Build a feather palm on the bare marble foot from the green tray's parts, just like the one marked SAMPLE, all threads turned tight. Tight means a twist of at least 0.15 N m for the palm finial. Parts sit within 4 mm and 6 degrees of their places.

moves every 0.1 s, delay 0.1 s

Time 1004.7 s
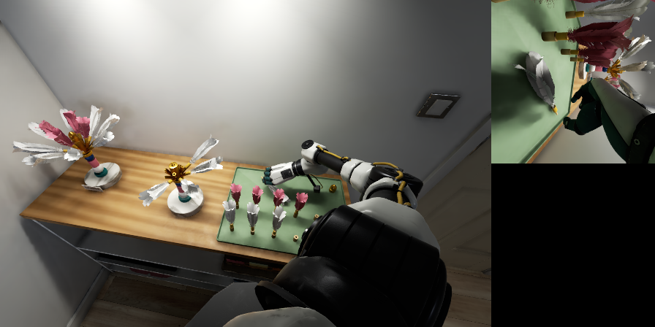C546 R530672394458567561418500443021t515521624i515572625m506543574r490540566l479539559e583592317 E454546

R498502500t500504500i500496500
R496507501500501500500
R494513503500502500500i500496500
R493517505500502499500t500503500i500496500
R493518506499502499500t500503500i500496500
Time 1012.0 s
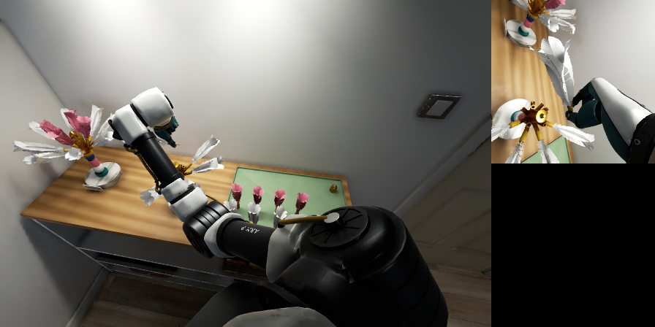C546 R442611382519597513443500582000t515536624i516557626m506545563r490542556l478541551e484608303 E454546

R498499499
hold
hold
hold
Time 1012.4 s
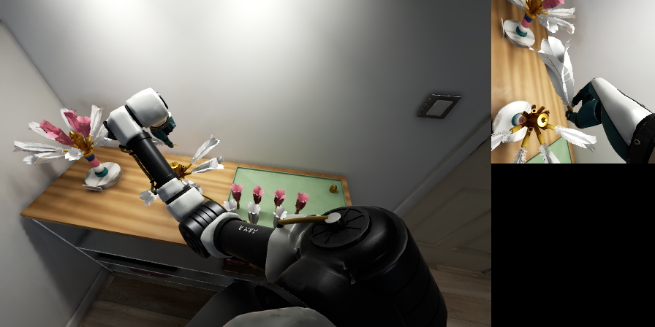C546 R441611382519597513444500583000t515536624i516557626m506545563r490542556l478541551e484607303 E454546

hold
R501499498
hold
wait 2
B500501500
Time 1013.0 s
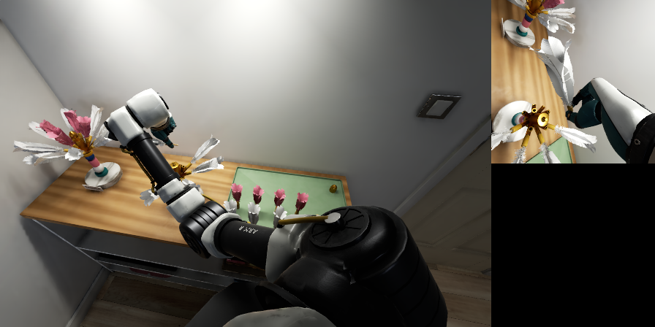C546 R441612382519597513444500583000t515536624i516557626m506545563r490542556l478541551e484608303 E454546

B498508500
B496521500
B494534500
B492541500
